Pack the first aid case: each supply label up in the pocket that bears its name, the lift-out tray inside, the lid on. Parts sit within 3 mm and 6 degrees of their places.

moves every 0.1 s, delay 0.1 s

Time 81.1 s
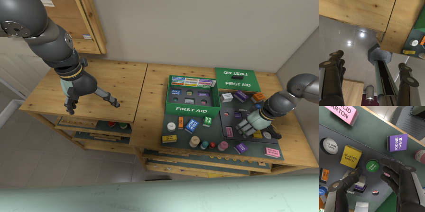C556 R605659322498600501409499458046t500469645i523528646m500533647r477528646e641553266 L443602319500600500600500505126t500576645i523426647m500426647r477426647e381510283

R473488489500482499500
R461495485500474499500
R452498481500467500500
R447499479500464500500e489497531
R446499478500464500500e483497538
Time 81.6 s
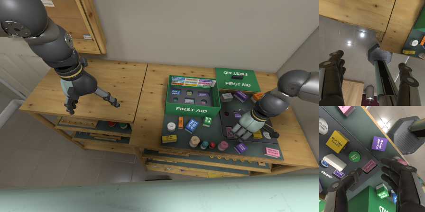C556 R588653316499600501432500427044t500469645i523529646m500530647r477529647e639552271 L443602319500600500600500505126t500576645i523426647m500426647r477426647e381510283

R450500480500467500500e481500539
R457501482500471501500e481501535
R470501487500480501500e484500526
R483500492500488500500
R492499496500494501500
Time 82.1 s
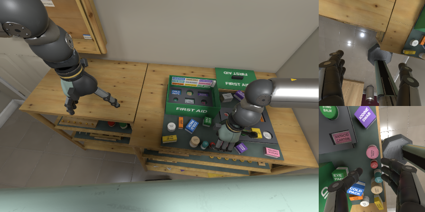C556 R565654306499600500480500402044t500469645i523529646m500530647r477529647e630552289 L443603319500600500600500505126t500576645i523426647m500426647r477426647e382510283

R498500498
hold
hold
R500502500t500502500i500499501m500497500r500498500
R500506500501500499500t500505500i500496501m500494500r500495500
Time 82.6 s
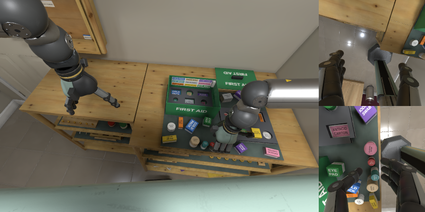C556 R562654305498600500488500401044t500469645i523529646m500530647r477529647e628553291 L443603319500600500600500505126t500576645i523426647m500426647r477426647e381510283

R500512499r500495500
R500517498t500501500i500499500m500499500r500499500
R500519499t500506499i500497499m500496499r500497499
R500519499t500501500i500498500m500498500r500498500
R500514498t500504499i500497499m500497499
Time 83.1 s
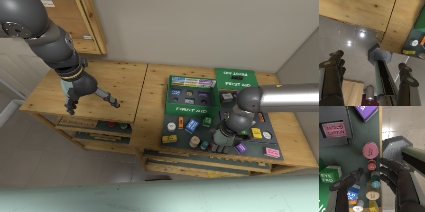C556 R562661305499600501488501401035t500473645i523526647m500525647r477525647e627557292 L443603319500600500600500505126t500576645i523426647m500426647r477426647e381510283

R500508499t500509498i500494499m500495499r500495499
Rt500500501i500499500m500501500r500500501
Rt500498501m500502500r500501500
hold
Ri500502500
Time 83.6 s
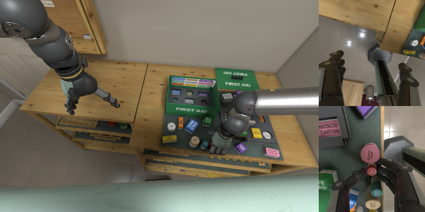C556 R562666305499600501488501401028t500477645i523522646m500523646r477523647e627559293 L443603319500600500600500505126t500576645i523426647m500426647r477426647e381510283

Rt500502500i500499500m500499500r500498500
Rt500505500i500495500m500495500r500495500
Ri500496500m500492500
Rt500505500i500495500m500496500r500495500
Rt500505500i500495500m500496500r500495500
Rt500499500m500501500
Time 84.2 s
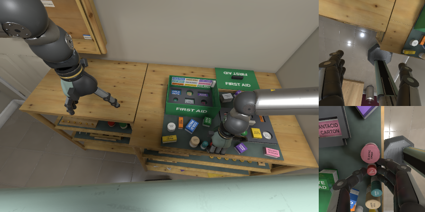C556 R562666305499600501488501401022t500479645i523519646m500519646r477519646e627559293 L443603319500600500600500505126t500576645i523426647m500426647r477426647e381510283

Rt500506498i500498499m500496499r500498499
Rt500513495i500496498m500492498r500496498
Rt500519492i500494497m500489496r500493497
R500495499t500516493m500488496
R500488498t500514494i500495498m500484494r500495498
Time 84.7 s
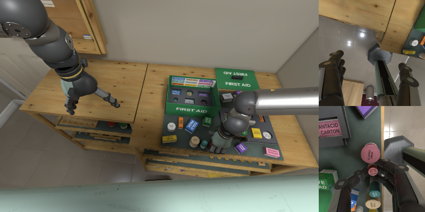C556 R562666305499600501488501401019t500485644i523513645m500521647r477513645e627559293 L443603319500600500600500505126t500576645i523426647m500426647r477426647e381510283

R499479499t500511496i500497500m500481494
R500474500500501499500i500498500m500480494r500498500e501485501
R503478504500502500500e502485498
R506486509500503500500 Le501502501
R514493519499507500500e506495493
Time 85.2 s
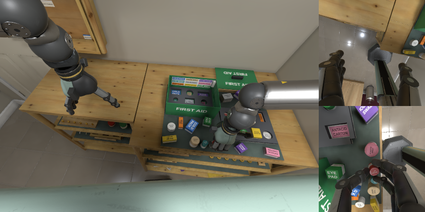C556 R563655306499600502487501401018t500487643i523508643m500522648r477508643e628552291 L443602319500600500600500505126t500576645i523426647m500426647r477426647e381509283

R521497531500511500500t500510496m500481494
R529501540500514499500t500509497m500482494r500501500
R533499548500516499500t500508498i500501501m500483495r500501501
R535500551500517500500t500507498
R534501550501517500500i500501501m500485496r500501501
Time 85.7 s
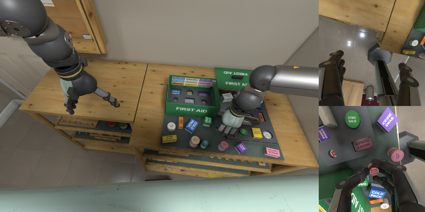C556 R575654325500600501466500406018t500486644i523508644m500522648r477508644e631551288 L443602319500600500600500505126t500576645i523426647m500426647r477426647e381510283

R530505544501515500500t500506498i500502501m500487496r500502501
R525510537500512499500t500504499i500503501m500488497r500503501e488501516
R517511526501509499500t500502499i500503501m500489497r500503501
R510509515501505499500t500501500i500503501m500490497r500503501
R504505505501502500500m500491497
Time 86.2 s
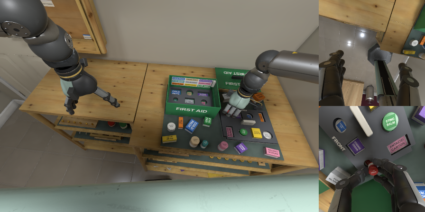C556 R590658347500600501443500418019t500484645i523511645m500521648r477511645e627552292 L443603319500600500600500505126t500576645i523426647m500426647r477426647e381510283

R501501500501501500500r500502500
Ri500501500m500491497
R499499499t500504498
Rt500505498
Rt500506498m500491497r500499500
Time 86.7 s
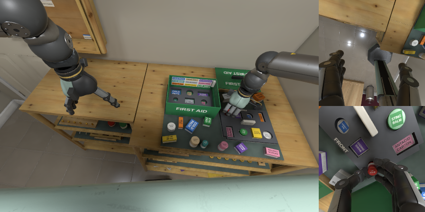C556 R592660349500600501441501419020t500482646i523513646m500519647r477513646e627553293 L443603319500600500600500505126t500576645i523426647m500426647r477426647e381510283

Rt500509496i500498499m500489496r500497499
R499501499500499501500t500511496i500497499m500488496
R499502500
R499504500r500498499
R499505499m500487496r500499500
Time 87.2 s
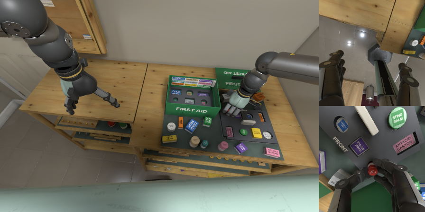C556 R592660350499600501442500419019t500483645i523511645m500519647r477511645e626553293 L443603318500600500600500505126t500576645i523426647m500426647r477426647e381510283

R500504499t500509497
R500504499
R500504499t500508497m500489496
R500504499t500507497r500501500
R499503499t500506498i500501500
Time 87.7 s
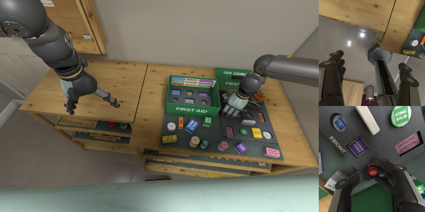C556 R592663350499600501442500419019t500484645i523511645m500520647r477510645e626554294 L443603318500600500600500505126t500576645i523426647m500426647r477426647e381510283

Rm500488496
Rm500487496
Rt500508497i500499500r500499500
hold
R500500499t500504499m500494498
Rt500499500i500501500m500500501r500501500
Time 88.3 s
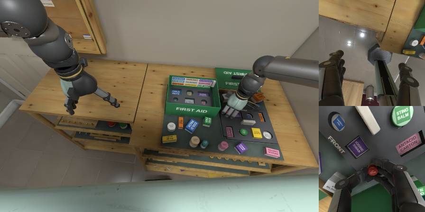C556 R591664350499600501442500419019t500483645i523511645m500520647r477510645e626555294 L443603319500600500600500505126t500576645i523426647m500426647r477426647e381510283

Rm500501500
Rt500499500i500502500r500502500
Rt500499500i500502500m500501499r500502500
R499498499t500498500i500503500m500502500r500503500
R499497499t500494500i500507501m500505500r500507501
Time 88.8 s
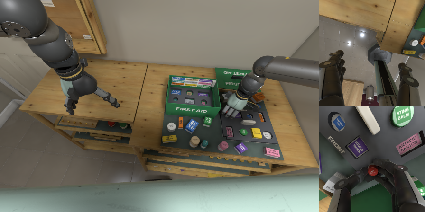C556 R592664350499600501442500419022t500482645i523512645m500521647r477511645e626555294 L443603319500600500600500505126t500576645i523426647m500426647r477426647e381510283

R500497499t500491499i500511501m500507499r500511501
R500495499t500489499i500514501m500509499r500514501
R499491499t500492500i500511501r500512501
R499485499m500503500
R500479499500499500500m500499500
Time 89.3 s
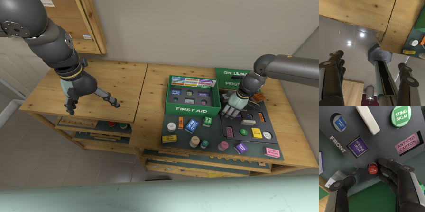C556 R591663350499600501442500419040t500472645i523525646m500530646r477524646e626554294 L443603318500600500600500505126t500576645i523426647m500426647r477426647e381510283

R501481504500496500500i500502500
R502488509500491500500t500499500
R503494518500484500500
R505498525500478500500
R507499531500473500500e480494523
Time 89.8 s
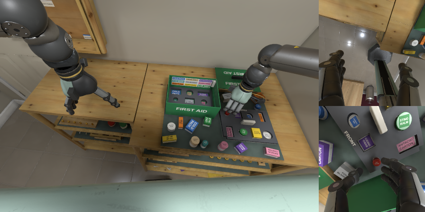C556 R592655355499600501454500411043t500469645i523530646m500530646r477529646e625551295 L443603319500600500600500505126t500576645i523426647m500426647r477426647e381510283

R508499535500469500500
R507499533500470500500
R505500527500475500500
R504500520501481500500
R503500512501488500500
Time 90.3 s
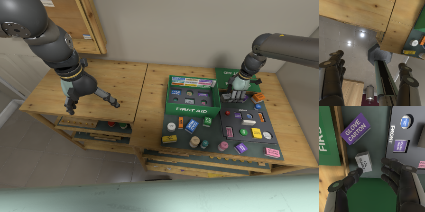C557 R596655372498600500505500400043t500469645i523530646m500530646r477529646e613549307 L443603318500600500600500505126t500576645i523426647m500426647r477426647e381510283

R502500505501494500500
R500499501
hold
hold
hold
R499502499500500499500
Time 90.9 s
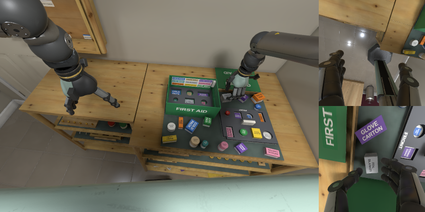C556 R597656376498600500517501401043t500469645i523530646m500530646r477529646e610550309 L443603318500600500600500505126t500576645i523426647m500426647r477426647e381510283

R500506500
R500512499500500499500
R499516499
R499513499
R500508499
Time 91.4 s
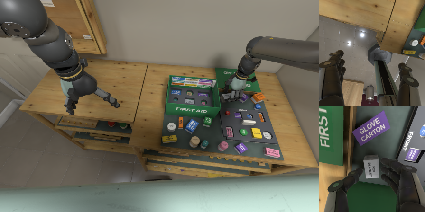C556 R597661376499600500517500401043t500469645i523530646m500530646r477529646e608553310 L443603318500600500600500505126t500576645i523426647m500426647r477426647e381510283

R500503498
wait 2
R500499499
Rt500502500i500499500m500499500r500499500
Rt500505500i500495500m500495500r500495500
Rt500505500
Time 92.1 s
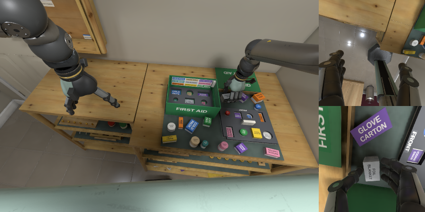C556 R597663376499600500517501401043t500469645i523530646m500530646r477529646e608554311 L443603318500600500600500505126t500576645i523426647m500426647r477426647e381510283

Rt500505500i500495500m500495500r500495500
Rt500505500i500495500m500496500r500495500
Rt500501500i500495500m500495500
Rt500504499i500499500m500499500r500499500
Rt500512496i500496499m500496499r500496499
Rt500520493i500493498m500493498r500492498
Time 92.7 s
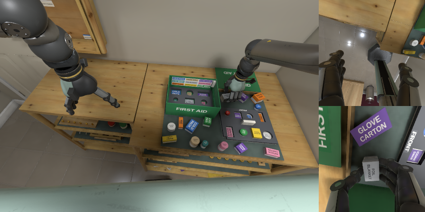C556 R597663376499600500517500401033t500473645i523524647m500524647r477524647e608554311 L443603318500600500600500505126t500576645i523426647m500426647r477426647e381510283

Rt500520493i500491497m500491497r500491497
R499498499t500520493i500489497m500489497r500489497
R499493499
R500486499t500519493
R500474498
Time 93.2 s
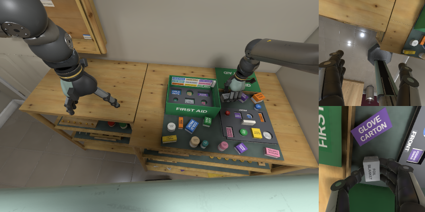C556 R597662376499600500517500401031t500476645i523524647m500524647r477524647e608554310 L443603318500600500600500505126t500576645i523426647m500426647r477426647e381510283

R498463498
R494453498500501500500
R487448498500502500500
R474450497500504500500e494473501
R462458496499506499500
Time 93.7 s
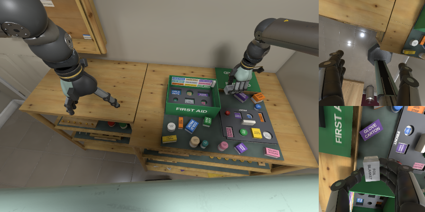C556 R594641376499600501515501401031t500476645i523524647m500524647r477524647e612543307 L443603318500600500600500505126t500576645i523426647m500426647r477426647e381510283

R453473495499507499500
R447489495500508500500
R446510495500508500500
R446526494500508500500
R447537494500508500500
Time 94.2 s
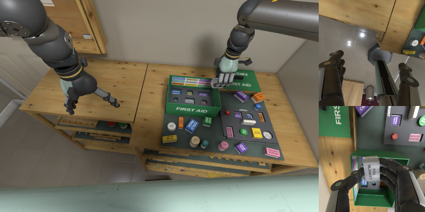C556 R569631374500600501501501400031t500476645i523524647m500524647r477524647e605537312 L443602318500600500600500505126t500576645i523426647m500426647r477426647e382510283

R450541495500507501500
R459539495500506501500
R470534496501504500500
R484523497501502500500
R494513497
